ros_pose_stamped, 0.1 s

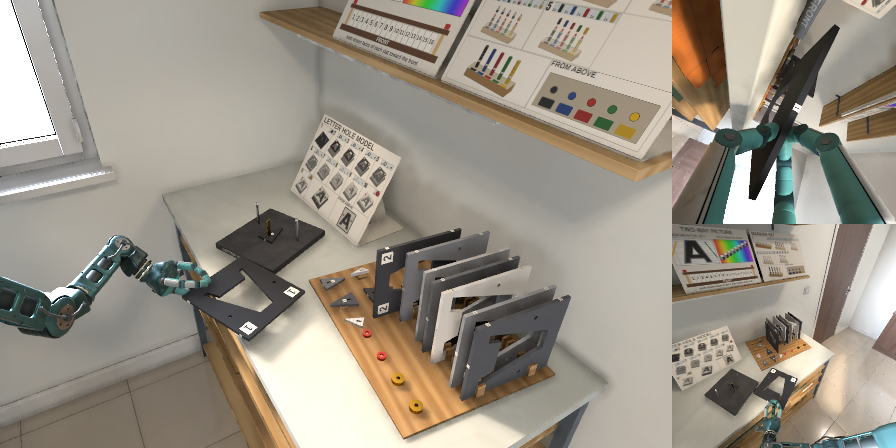R 567 108 894, 63 -78 0, 0 0 100, 1, tips 0 -15 152, 5 3 151, -5 3 148. Base. Camera 210 -842 1713, 54 64 -55, 77 -64 1
pose: {position: {x: 0.5671, y: 0.1082, z: 0.8937}, orientation: {x: 0.666, y: 0.237, z: 0.236, w: 0.666}}
gripper: {position: 0.0013}
thumb: {thumb_x: 0.0000, thumb_y: -0.0150, thumb_z: 0.1520}
index: {index_x: 0.0049, index_y: 0.0028, index_z: 0.1511}
middle: {middle_x: -0.0054, middle_y: 0.0031, middle_z: 0.1480}
base: {forward: 0.0000, left: 0.0000, turn_left: 0.000}

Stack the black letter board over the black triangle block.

pose: {position: {x: 0.5672, y: 0.1082, z: 0.9017}, orientation: {x: 0.665, y: 0.236, z: 0.237, w: 0.668}}
gripper: {position: 0.0359}
thumb: {thumb_x: 0.0000, thumb_y: 0.0177, thumb_z: 0.1294}
index: {index_x: -0.0271, index_y: -0.0182, index_z: 0.1191}
middle: {middle_x: 0.0236, middle_y: -0.0149, middle_z: 0.1190}
base: {forward: 0.0001, left: 0.0000, turn_left: 0.000}
